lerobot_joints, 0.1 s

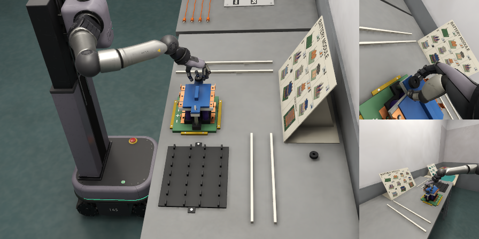R joints 127 73 51 113 -98 -50 28, 503 -236 122, -2 -1 -100, 97 26 -2, 33, tips 13 16 104, 20 62 105, 5 62 105, -8 34 55. Torso joints 759. Base. Camera 691 -1722 1263, -14 73 -67, 99 10 -9
{"j1.pos": 127.3, "j2.pos": 72.6, "j3.pos": 50.9, "j4.pos": 112.9, "j5.pos": -97.7, "j6.pos": -50.2, "j7.pos": 27.8, "grip.pos": 41, "thumb_x.pos": 12.9, "thumb_y.pos": 16.3, "thumb_z.pos": 104.1, "index_x.pos": 20.1, "index_y.pos": 62.2, "index_z.pos": 105.1, "middle_x.pos": 5.4, "middle_y.pos": 62.3, "middle_z.pos": 104.8, "ring_x.pos": -8.3, "ring_y.pos": 33.6, "ring_z.pos": 54.7, "t1.pos": 758.9, "forward.pos": 0.0, "left.pos": 0.0, "turn_left.pos": 0.0}

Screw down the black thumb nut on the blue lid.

{"j1.pos": 120.8, "j2.pos": 72.1, "j3.pos": 56.6, "j4.pos": 102.1, "j5.pos": -68.3, "j6.pos": -49.6, "j7.pos": -22.6, "grip.pos": 42, "thumb_x.pos": 12.9, "thumb_y.pos": 16.3, "thumb_z.pos": 103.9, "index_x.pos": 20.1, "index_y.pos": 61.3, "index_z.pos": 105.0, "middle_x.pos": 5.4, "middle_y.pos": 62.4, "middle_z.pos": 104.8, "ring_x.pos": -8.3, "ring_y.pos": 33.6, "ring_z.pos": 55.0, "t1.pos": 758.6, "forward.pos": 0.0, "left.pos": 0.1, "turn_left.pos": 0.0}
